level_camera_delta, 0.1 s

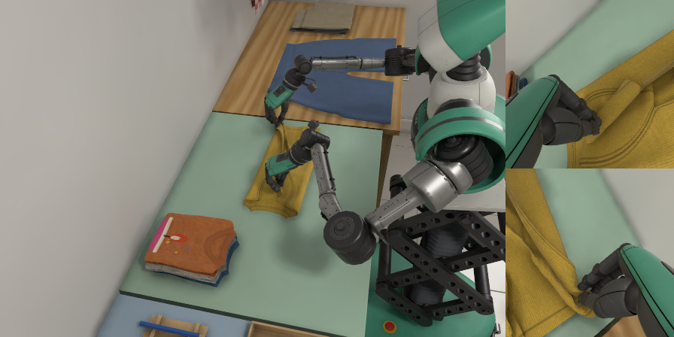R 32 1033 1333, 0 100 0, -91 0 -42, 0, tips 16 41 125, 23 53 126, 4 50 125, -13 47 122, -28 49 110. L 26 1020 1019, 0 100 1, 97 0 -24, 0, tips 13 -43 125, 21 -49 125, 3 -51 127, -13 -47 122, -28 -49 109. Base. Camera 1067, -4 68 73, 100 6 0

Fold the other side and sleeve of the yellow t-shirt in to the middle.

R501505502500489500500t503531484i496480491m501492496r500500500l500500500 L501510500t503480493i498508497m501507497r500500500l500500500
